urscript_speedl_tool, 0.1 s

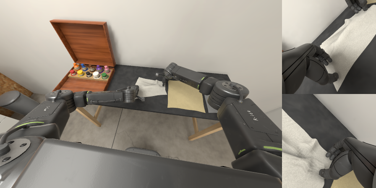R 179 571 504, -3 98 -17, 16 17 97, 32, tips 12 15 105, 17 60 104, 3 61 105, -11 64 102, -23 65 92. L -33 571 402, 3 98 17, -16 17 -97, 30, tips 15 -20 104, 18 -63 105, 3 -63 105, -11 -63 102, -24 -66 91. Base. Head 8 55. Camera 1426, 0 82 57, 100 0 0

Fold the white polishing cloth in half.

speedl(in_tool([0.005, 0.019, -0.004, 0.00, 0.00, 0.00]), a=5) # right
rq_move(133) # right
set_thumb([0.000, 0.000, 0.000]) # right
set_index([0.004, 0.011, -0.001]) # right
set_middle([0.000, 0.012, -0.002]) # right
set_ring([0.000, 0.000, 0.000]) # right
set_little([0.000, 0.000, 0.000]) # right
speedl(in_tool([-0.009, 0.015, -0.002, 0.00, 0.00, 0.00]), a=5) # left
rq_move(130) # left
set_thumb([-0.010, 0.017, 0.001]) # left
set_index([0.000, 0.000, 0.000]) # left
set_middle([0.000, 0.000, 0.000]) # left
set_ring([0.000, 0.000, 0.000]) # left
set_little([0.000, 0.000, 0.000]) # left
set_base([0.000, 0.000, 0.00])
set_head([0.00, 0.00])
